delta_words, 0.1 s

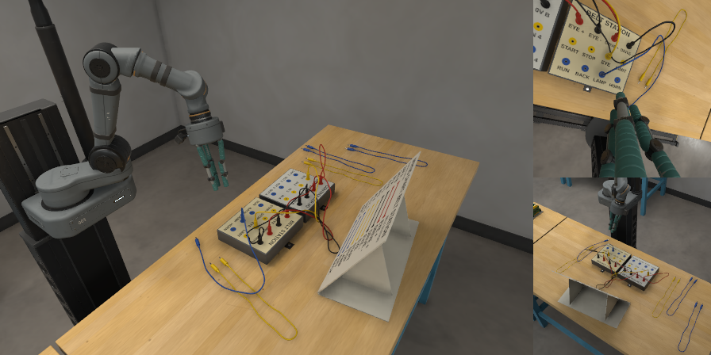R -180 635 916, 17 95 -28, 45 -32 -83, 24. Base. Camera 832, -3 56 83, 100 5 0

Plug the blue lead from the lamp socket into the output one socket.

R left 28 up 6 near 39 tipaway 7 tipleft 5 B500500500
